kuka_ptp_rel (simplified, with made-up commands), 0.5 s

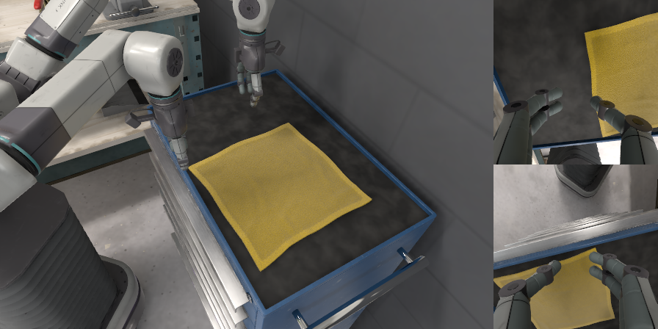R joints 130 -6 -88 78 114 -91 -39, 525 184 1074, 4 6 -100, -56 83 3, 41, tips 0 -30 145, 12 28 146, -12 28 146. L joints -15 136 19 74 -47 85 -54, 610 434 1076, 0 0 -100, 56 -83 0, 41, tips 0 30 145, 12 -27 146, -12 -27 146. Torso joints 165. Camera 789 -273 1605, -17 65 -74, 96 27 3

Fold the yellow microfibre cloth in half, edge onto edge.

R: PTP_REL {A1 -3.84, A2 -7.50, A3 -1.35, A4 -7.75, A5 -4.52, A6 2.80, A7 -13.79}
R: GRIP(48.0)
R: SET_thumb({thumb_x 0.0, thumb_y -8.0, thumb_z 2.7})
R: SET_index({index_x 0.0, index_y 7.4, index_z 1.8})
R: SET_middle({middle_x 0.0, middle_y 7.4, middle_z 1.8})
L: PTP_REL {A1 -18.91, A2 3.74, A3 11.09, A4 -18.89, A5 -1.21, A6 1.44, A7 7.77}
L: GRIP(46.7)
L: SET_thumb({thumb_x 0.0, thumb_y 6.5, thumb_z 1.5})
L: SET_index({index_x 0.0, index_y -6.4, index_z 0.5})
L: SET_middle({middle_x 0.0, middle_y -6.4, middle_z 0.5})
